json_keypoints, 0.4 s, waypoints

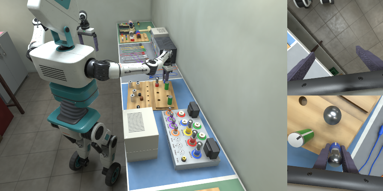R 582 -462 42, 0 0 -100, 73 69 0, 33. L 479 177 283, 0 0 -100, 0 100 0, 128. Base. Camera -626 -763 916, 71 29 -64, 38 -93 -1
{"right": {"points": [581.9, -462.0, 162.2, 563.3, -480.0, 42.2, 601.6, -443.9, 42.3]}, "left": {"points": [479.3, 176.8, 402.7, 479.3, 250.8, 282.7, 479.5, 102.8, 282.7]}, "base": [0.0, 0.0, 0.000]}

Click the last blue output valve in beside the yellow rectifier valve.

{"right": {"points": [581.9, -461.9, 173.2, 567.4, -476.2, 53.2, 597.6, -447.7, 53.3]}}
